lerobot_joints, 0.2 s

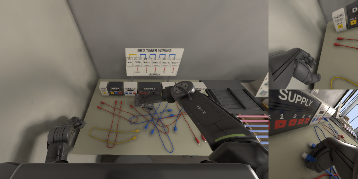R joints 73 6 -130 70 60 -77 163, 513 -118 14, 13 3 -99, 26 -97 1, 14, tips 13 24 104, 18 51 105, 3 50 106, -11 48 102, -23 49 92. L joints -31 10 18 137 3 -74 37, 322 342 122, 9 -10 -99, -76 -64 0, 26, tips 12 -20 104, 18 -59 105, 3 -59 105, -10 -60 102, -23 -61 92. Torso joints 840. Base. Head 0 50. Camera 129 1 706, 64 0 -77, 0 -100 0
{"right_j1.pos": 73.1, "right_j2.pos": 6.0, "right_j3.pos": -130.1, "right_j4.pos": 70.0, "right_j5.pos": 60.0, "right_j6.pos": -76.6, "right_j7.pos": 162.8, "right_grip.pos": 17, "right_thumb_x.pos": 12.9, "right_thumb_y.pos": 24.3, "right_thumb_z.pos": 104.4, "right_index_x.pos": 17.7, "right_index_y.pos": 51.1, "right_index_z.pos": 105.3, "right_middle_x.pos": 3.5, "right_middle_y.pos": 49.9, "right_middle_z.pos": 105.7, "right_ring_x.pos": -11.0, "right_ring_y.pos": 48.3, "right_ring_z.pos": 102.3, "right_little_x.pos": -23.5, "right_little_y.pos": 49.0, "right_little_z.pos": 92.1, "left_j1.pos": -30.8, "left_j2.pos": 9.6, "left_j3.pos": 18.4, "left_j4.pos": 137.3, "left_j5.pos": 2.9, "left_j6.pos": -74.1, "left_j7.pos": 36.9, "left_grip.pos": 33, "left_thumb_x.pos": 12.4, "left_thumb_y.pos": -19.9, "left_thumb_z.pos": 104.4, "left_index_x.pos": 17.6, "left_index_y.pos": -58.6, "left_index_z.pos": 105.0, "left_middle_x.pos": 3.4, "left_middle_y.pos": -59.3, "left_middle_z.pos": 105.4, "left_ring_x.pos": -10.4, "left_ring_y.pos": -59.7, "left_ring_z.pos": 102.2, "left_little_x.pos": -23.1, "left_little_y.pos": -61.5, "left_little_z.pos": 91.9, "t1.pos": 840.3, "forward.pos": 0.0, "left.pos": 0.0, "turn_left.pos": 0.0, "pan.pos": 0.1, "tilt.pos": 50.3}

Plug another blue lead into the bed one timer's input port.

{"right_j1.pos": 73.0, "right_j2.pos": 6.0, "right_j3.pos": -130.1, "right_j4.pos": 69.9, "right_j5.pos": 60.0, "right_j6.pos": -76.6, "right_j7.pos": 162.8, "right_grip.pos": 0, "right_thumb_x.pos": 12.9, "right_thumb_y.pos": 25.3, "right_thumb_z.pos": 104.5, "right_index_x.pos": 17.7, "right_index_y.pos": 50.1, "right_index_z.pos": 105.3, "right_middle_x.pos": 3.5, "right_middle_y.pos": 48.9, "right_middle_z.pos": 105.7, "right_ring_x.pos": -11.0, "right_ring_y.pos": 44.8, "right_ring_z.pos": 102.2, "right_little_x.pos": -23.5, "right_little_y.pos": 46.0, "right_little_z.pos": 92.1, "left_j1.pos": -30.8, "left_j2.pos": 9.6, "left_j3.pos": 18.4, "left_j4.pos": 137.2, "left_j5.pos": 2.9, "left_j6.pos": -74.1, "left_j7.pos": 36.9, "left_grip.pos": 34, "left_thumb_x.pos": 12.6, "left_thumb_y.pos": -19.4, "left_thumb_z.pos": 104.3, "left_index_x.pos": 17.6, "left_index_y.pos": -58.8, "left_index_z.pos": 105.0, "left_middle_x.pos": 3.5, "left_middle_y.pos": -59.1, "left_middle_z.pos": 105.2, "left_ring_x.pos": -10.4, "left_ring_y.pos": -59.9, "left_ring_z.pos": 102.3, "left_little_x.pos": -23.2, "left_little_y.pos": -61.7, "left_little_z.pos": 92.0, "t1.pos": 840.3, "forward.pos": 0.0, "left.pos": -0.1, "turn_left.pos": 0.0, "pan.pos": 0.0, "tilt.pos": 50.3}
